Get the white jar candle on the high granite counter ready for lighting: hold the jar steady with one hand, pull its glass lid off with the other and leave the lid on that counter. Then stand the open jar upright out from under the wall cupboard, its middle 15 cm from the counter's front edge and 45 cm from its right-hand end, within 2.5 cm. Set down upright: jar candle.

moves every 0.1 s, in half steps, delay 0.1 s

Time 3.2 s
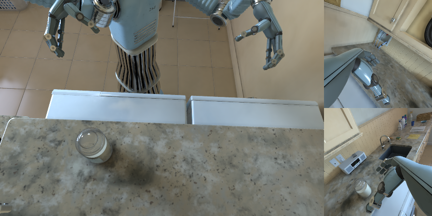C565 R446623362555559441417529452108t516523626i525655627m507655627r489656622l472656603e384610411 L588629364431546445432483571108t516477626i525345627m507345627r489344622l472344603e586668454

hold
Rt500499500i500501500
Rt500496499i500505497m500503498r500502499
Rt500491497i500510494m500508495r500506497l500503498
Rt500489495i500512492m500512493r500511494l500507493
Rt500491494i500509494m500511493r500512492l501507493
Rm500507495r500509494l500506493
Rl499506493
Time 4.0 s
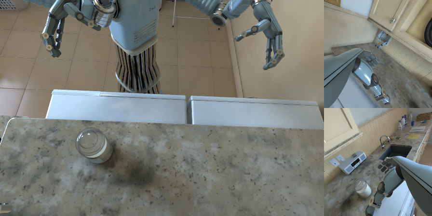C565 R446623362555559441417529452108t516511621i525669619m507668619r488668615l473662597e384610411 L588629364431546445432483571108t516477626i525345627m507345627r489344622l472344603e586668454

Rt500499499i500501499
hold
hold
Lr500512503l500503502
Lr499548501l502530515
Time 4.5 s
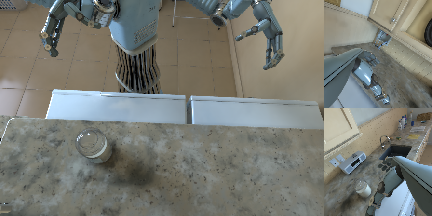C565 R446623362555559441417529452108t516509619i525670618m507670618r488671613l471667591e384610411 L588629364431546445432483571108t516477626i525345627m507345627r489344622l472344603e586668454

Li501500500r500578477l507571508
Lr502572450l509585471
Lr502539454l504555448
Ll501519460
Lr501501496l500502481
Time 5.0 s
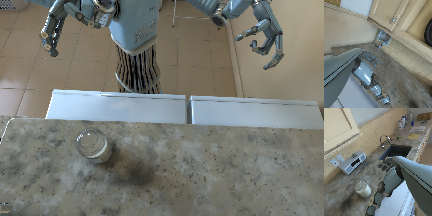C565 R446623362555559441417529452108t516509619i525670618m507670618r488671613l471667591e384610411 L588629364431546445432483571108t516478627i526345627m507345627r490436577l479438574e586668454

Lt500501499r500501497
Lt500500499l501500496
Ll501500498
R496500481504494502500 L492500497t500501500
R490502454510486505500 L480502491500502497500
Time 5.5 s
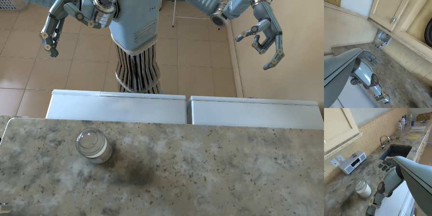C565 R446623362555559441417529452108t516509619i525670618m507670618r488671613l471667591e384610411 L588629364431546445432483571108t516475626i526345627m507345627r490437573l479439564e586668454

R482504426515480508500 L465504481499504496500
R476508407517476509500 L454506475497504494500
R470512401517476509500 L446508471497506491500
R466514403515476508500 L440508469497506491500
R460520405515476505500 L436508467497506491500
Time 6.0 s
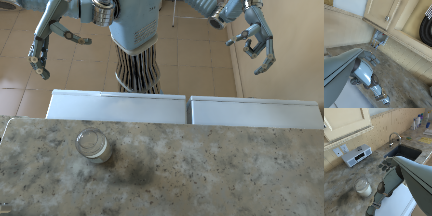C565 R441625343561570462426532441108t516509619i525670618m507670618r488671613l471667591e382618407 L578631359431549446434487574108t516477626i526345627m507345627r490437572l479439563e583669451

R456528407516478502500 L432510465497508491500
R453534409514478498500 L432510465496508490500
R454542414514478495500 L433508464496506490500
R453552421512480492500 L433508464497506491500
R453562429509482486500 L433508464497506491500
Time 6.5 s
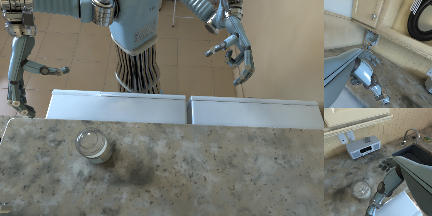C565 R430633320567573489442543431108t516509619i525670618m507670618r488671613l471667591e381621404 L560633349433553449437495578108t516477626i526345627m507345627r490437572l479439563e577671443

R457572439505484482500 L433508467497506491500
R462582448499488479500e490530501 L433508467497508491500
R473588460489492477500 L433510467496508490500
R485592467481496477500 L433510467496506490500e478492477
R495588480475500479500 L433508467497506491500e489478483
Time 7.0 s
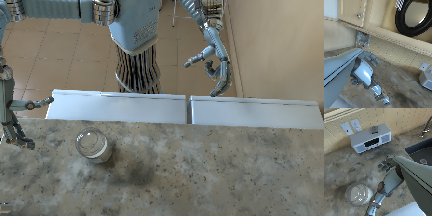C565 R420653304580560502462554425108t516509619i525670618m507670618r488671613l471667591e379627404 L541636340434558452443503582108t516477626i526345627m507345627r490437572l479439563e570671435

R505578490471502484500 L435508466497508491500e492472483
R511568498468506486500e490508542 L436510467497506491500e493468484
R515560505468508486500e500462535 L436508467497506491500e496458484
R512554513468510489500e508442523 L436508467496506490500e491460481
R509548519466512493500 L436508467497506491500e486458480
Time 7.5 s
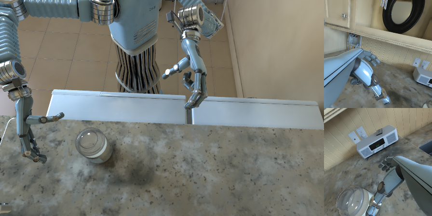C565 R422673300588545487468537413108t516509619i525670618m507670618r488671613l471667591e376631413 L522639330437563455448509585108t516477626i526345627m507345627r490437572l479439563e567663430

R513544526468510495500 L435508466497506491500e484454480
R515542533470508495500 L439508467497506491500e477460478
R510538534472512496500e521480455 L446508471496506493500e472474479
R507534537472514496500e514498454 L450506476497506494500
R506528536477512496500e513506452 L460504480499504496500
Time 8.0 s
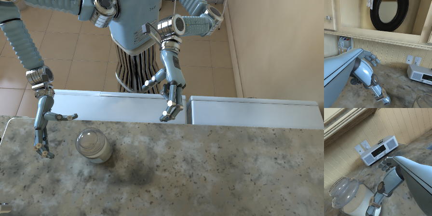C565 R425685306588534466460512409108t516509619i525670618m507670618r489671613l471667591e383615406 L505642321440567457455516588108t516477626i526345627m507345627r490437572l479439563e561653424

R505518528484508498500e510508463 L472502485499502496500
R504510519490504498500e506506475 L485502492
hold
hold
R503498500
